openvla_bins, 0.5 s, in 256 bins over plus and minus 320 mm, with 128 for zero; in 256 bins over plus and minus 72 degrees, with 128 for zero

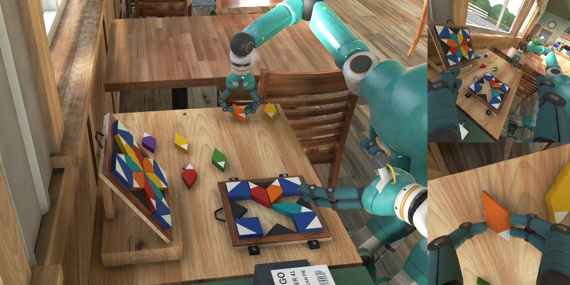R 83 -98 1570, 0 84 54, 100 2 -2, 34, tips 0 -27 129, 12 24 130, -12 24 130. L 222 46 852, -50 -29 82, 77 -58 26, 126, tips 0 75 145, 12 -74 147, -12 -74 147. Base. Camera 801, 1 -84 -55

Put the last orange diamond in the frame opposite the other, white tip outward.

131 138 93 129 137 134 38 128 129 128 128 127 128 128 127 128 128 128 128 128 128 128 255 128 128 128 128 128 128 128 128 128 128 128 128
